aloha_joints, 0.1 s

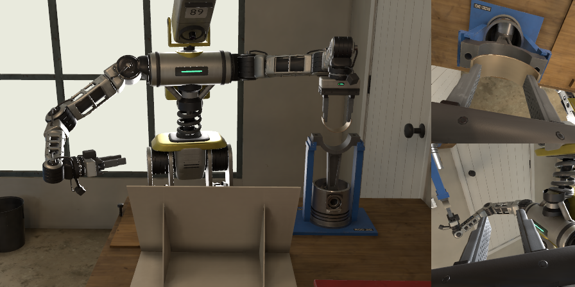R joints 26 56 -39 72 -32 105 -111, 347 -261 191, -34 94 0, -94 -34 -9, 36. L joints 99 52 -80 67 89 -108 5, 514 391 347, 0 0 -100, -18 -98 0, 58. Torso joints 477. Base. Camera 1928 -198 737, -94 15 -30, 15 99 0
[1.736, 0.908, -1.400, 1.176, 1.549, -1.891, 0.089, 0.53, 0.460, 0.971, -0.676, 1.251, -0.550, 1.832, -1.941, 0.33, 0.477, 0.000, 0.000, 0.000]

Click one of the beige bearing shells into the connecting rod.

[1.720, 0.915, -1.399, 1.187, 1.547, -1.878, 0.093, 0.54, 0.460, 0.971, -0.676, 1.251, -0.550, 1.832, -1.941, 0.33, 0.477, 0.000, 0.000, 0.000]
